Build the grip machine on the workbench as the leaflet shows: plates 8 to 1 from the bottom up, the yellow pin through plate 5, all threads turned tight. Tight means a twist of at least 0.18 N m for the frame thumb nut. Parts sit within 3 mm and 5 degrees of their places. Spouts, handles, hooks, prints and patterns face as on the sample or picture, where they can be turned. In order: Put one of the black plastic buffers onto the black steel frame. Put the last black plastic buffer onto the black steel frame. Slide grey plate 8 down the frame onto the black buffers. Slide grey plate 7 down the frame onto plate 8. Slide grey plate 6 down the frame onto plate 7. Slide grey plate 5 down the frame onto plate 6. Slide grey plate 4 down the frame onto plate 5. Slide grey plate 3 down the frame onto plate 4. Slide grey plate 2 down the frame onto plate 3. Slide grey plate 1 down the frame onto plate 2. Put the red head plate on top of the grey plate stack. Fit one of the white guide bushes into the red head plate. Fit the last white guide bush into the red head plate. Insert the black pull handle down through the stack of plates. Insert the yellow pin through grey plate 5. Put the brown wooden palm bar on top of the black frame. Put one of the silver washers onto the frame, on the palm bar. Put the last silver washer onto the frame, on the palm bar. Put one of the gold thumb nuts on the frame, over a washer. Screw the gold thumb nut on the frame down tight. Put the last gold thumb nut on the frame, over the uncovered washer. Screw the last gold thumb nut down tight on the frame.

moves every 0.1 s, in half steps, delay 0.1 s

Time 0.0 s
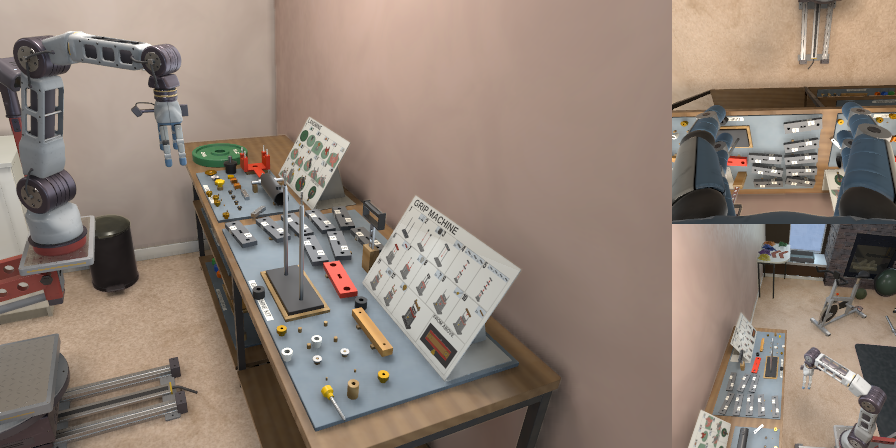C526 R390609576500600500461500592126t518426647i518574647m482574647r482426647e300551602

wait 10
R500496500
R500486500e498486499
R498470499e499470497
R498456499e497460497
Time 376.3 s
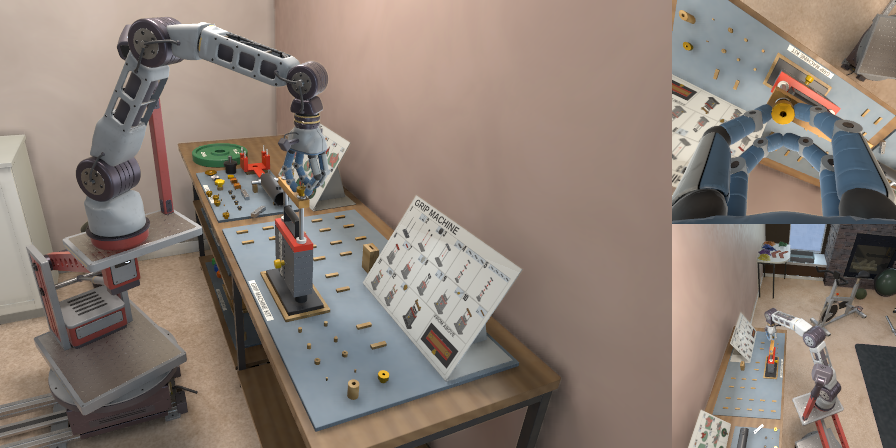C526 R487609523500600500419500559020t518482646i518517646m482504642r482493642e398533552

R510500485500616500500
R507500481500620500500
R501500481500622500500
R498500482500622500500
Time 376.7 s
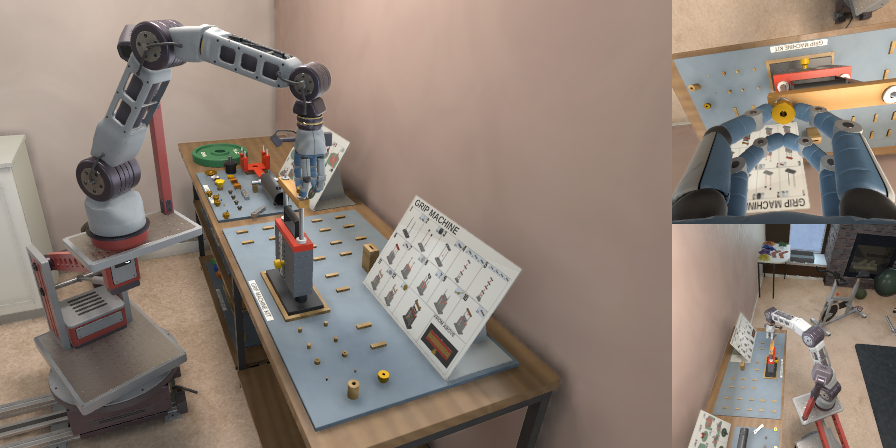C526 R489609520500600500481500598020t519482647i518518646m482504642r482493642e400534551

R494500483499622502500
R489500483499622502500
R486500486500622500500
R485500490500622500500
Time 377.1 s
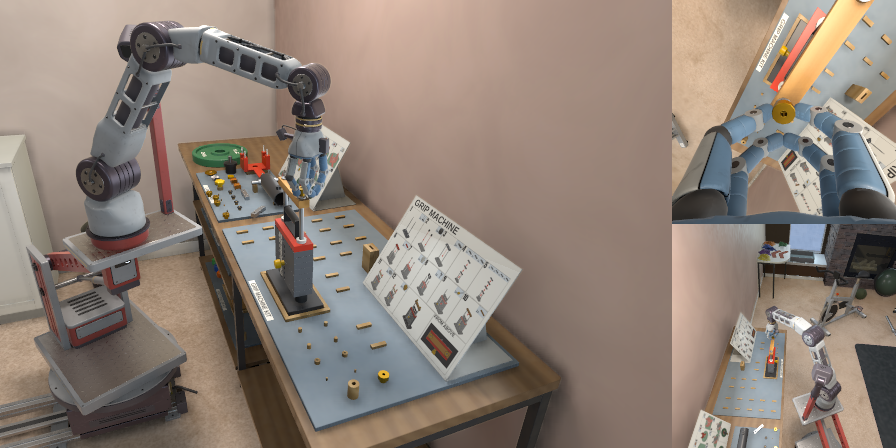C526 R488609517500600500564501577020t519482647i518518646m482504642r482493642e400534550

R483500494500622500500
R482500497500622500500
R480500501500622500500
R483500506500622500500
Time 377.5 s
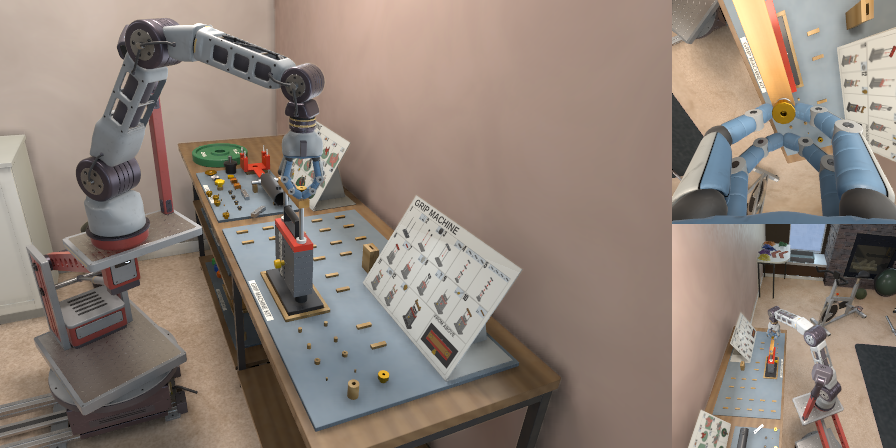C526 R484609515500600500600500500020t519482647i518518646m482504642r482493642e398533549

R484500509500620500500
R487500512500620500500
R490500515500622500500
R494500517500622500500
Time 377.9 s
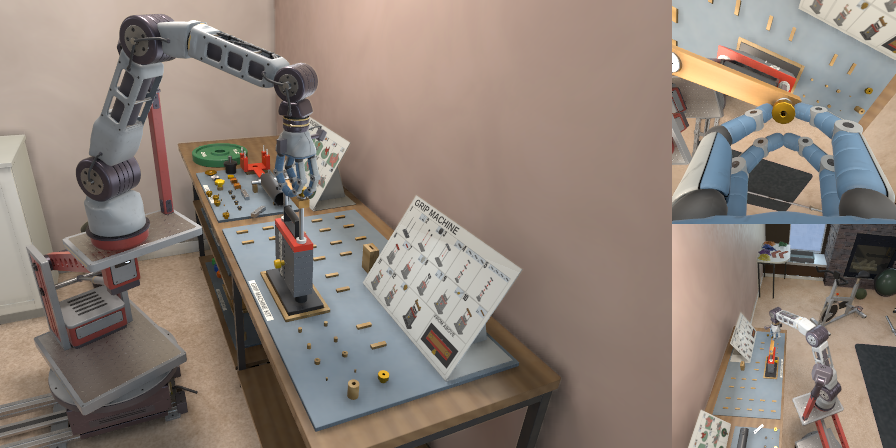C526 R481609517500600500565500424020t519482647i518518646m482504642r482493642e394531551

R497500518500622500500
R499500519500622500500
R504500517500622500500i501479492
R509500516500622500500i501479492
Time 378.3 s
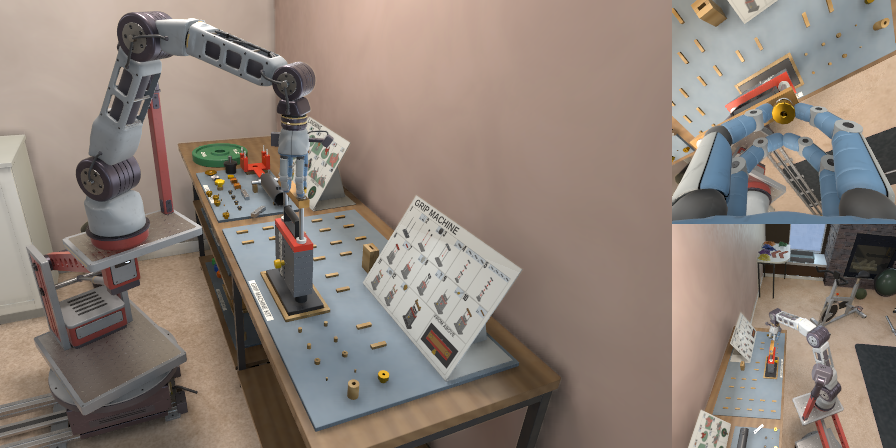C526 R480609520500600500482500402020t519482647i518518646m482504642r482493642e393530553

R512500513500622500500t499514494i501479492
R515500512500622500500i502479492
R516500508500622500500i502479492
R518500505500614500500i502479491
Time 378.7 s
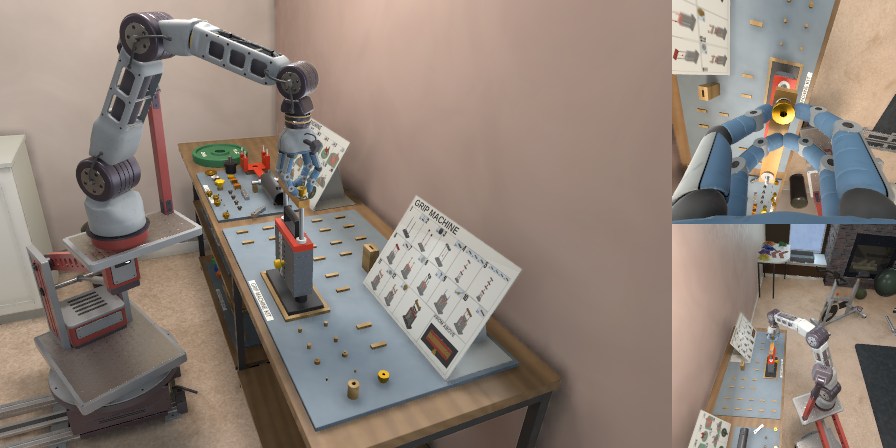C526 R482609523500600500413500451020t518482647i518518647m482504642r482493642e394530553

R510500502500574500500i502479491
R504500500t501514494i502479492
Ri501479491
R500500500i501479492
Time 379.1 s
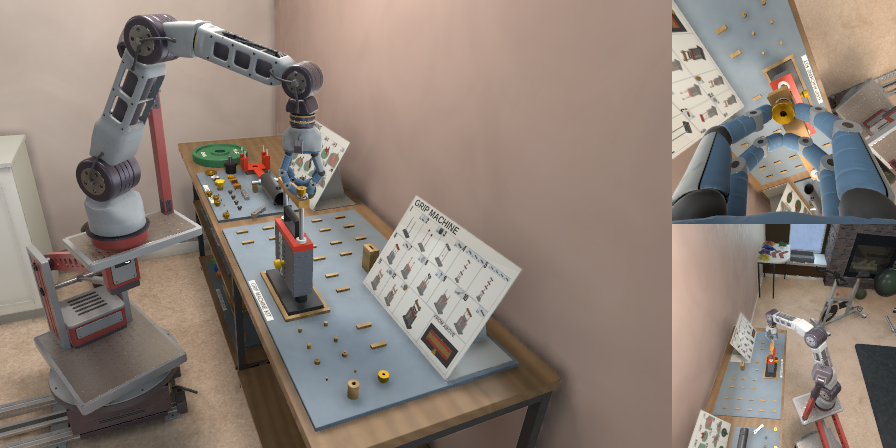C526 R484609524500600500400500503020t518482646i518518647m482504642r482493642e396531553

R500500500500500500500t500511496i501484495m500494498r500507498
Rt500504498i500495498m500498499r500502499
Rt499500500i500501500m500501500r500499500
Rt500499500
Rt500499500r500499500
Rt500499500i500501500m500501500
Rt500497500i500503500m500503500r500497500
Rt500495499i500505499m500509501r500492501
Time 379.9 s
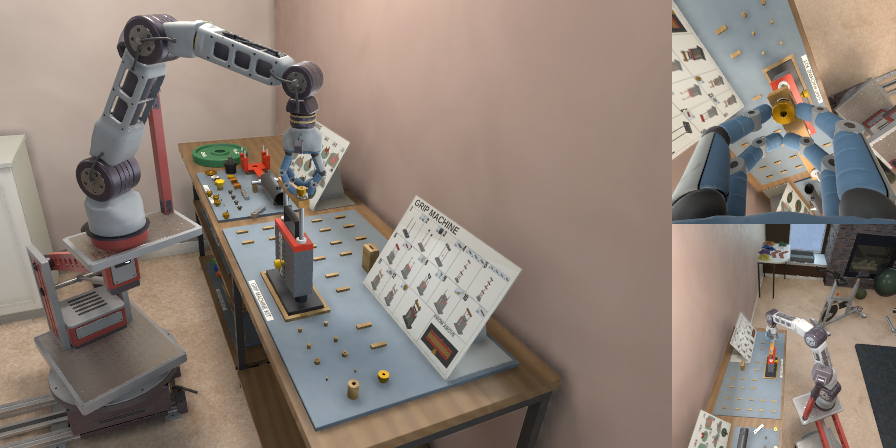C526 R484609524500600500400500503025t518480647i518520647m482506643r482491643e396531553

Rt500496500i500503500m500513503r500489503
Rt500499500m500513503r500490503
R498500499500492500500m500510503r500493502
R492500499500452500500r500496501
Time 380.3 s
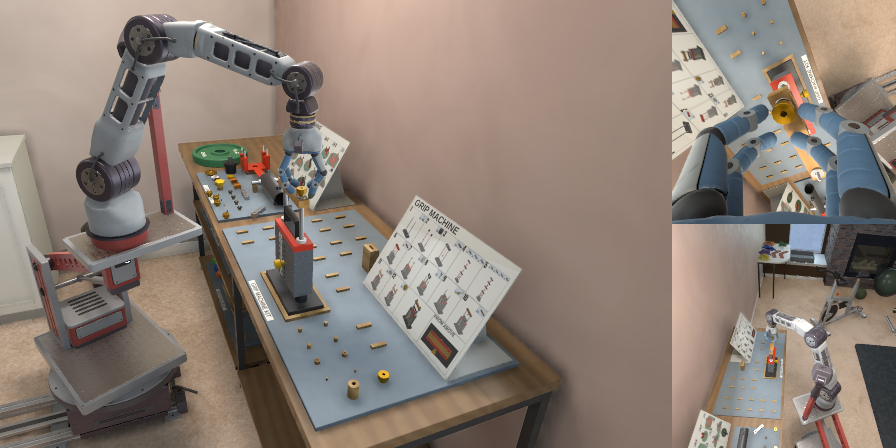C526 R484609524500600500400500503033t518476646i518524647m482517645r482481645e396531553

R486500497500408500500m500503501r500497501
R483498494500384500500
R485498490500378500500m500501500
R486500486500378500500
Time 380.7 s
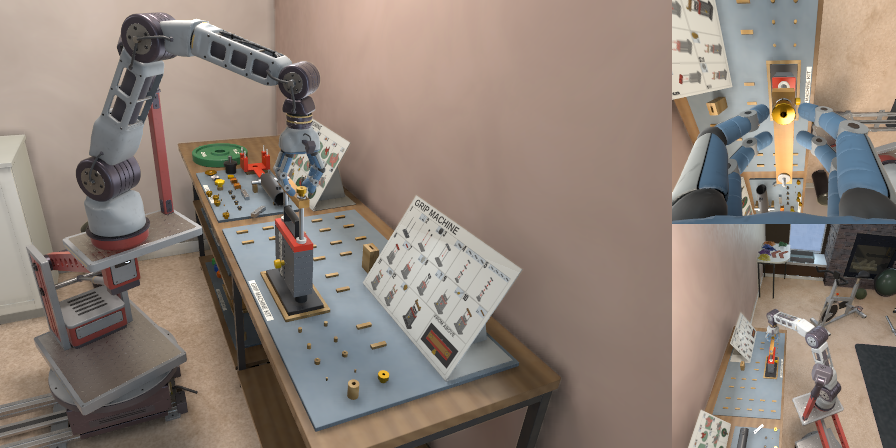C526 R482609523500600500413500450032t518476647i518524647m482523646r482477647e394530553

R491502484500378500500
R494500483500378500500
R498500482500378500500
R503500482500380500500
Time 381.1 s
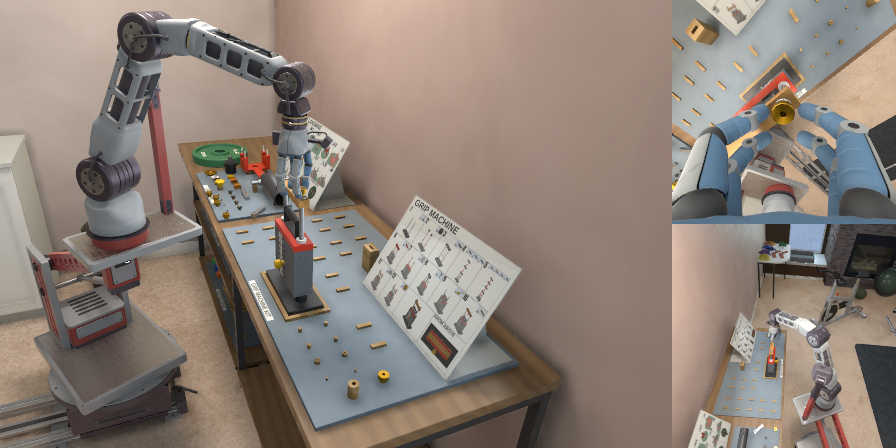C526 R480609520500600500483500401032t518476647i518524647m482523646r482477647e393530553

R506500483500380500500
R508500484500378500500
R511500487500378500500
R516500491500378500500
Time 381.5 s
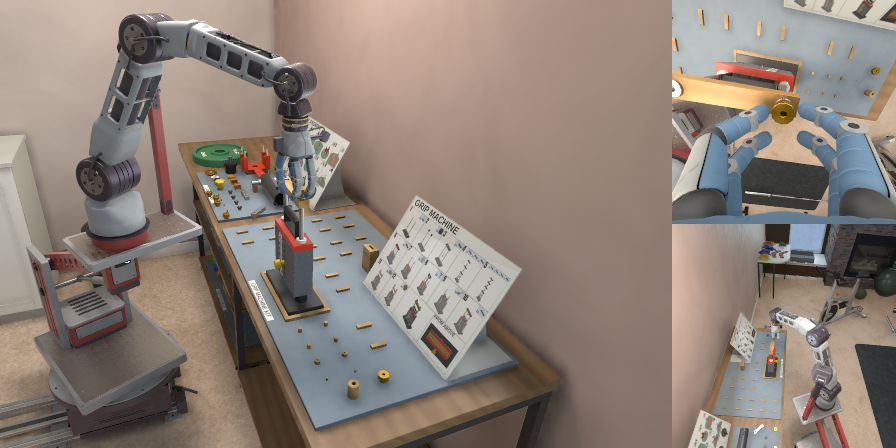C526 R481609516500600500565500424032t518476647i518524647m482523646r482477647e394531551

R517500494500378500500
R519500496500378500500
R517500500500378500500
R517500506500378500500
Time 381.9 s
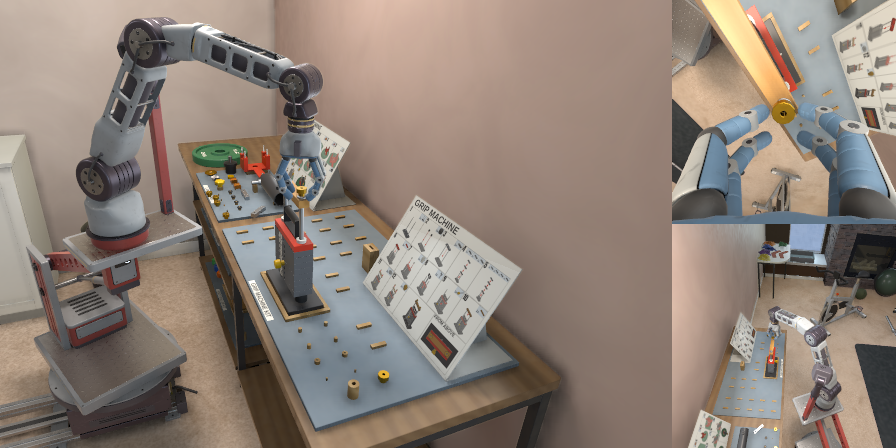C526 R484609515500600500600500501032t518476647i518524647m482523646r482477647e398533549

R515500510500378500500
R515500512500378500500
R512500513500380500500
R507500515501380498500
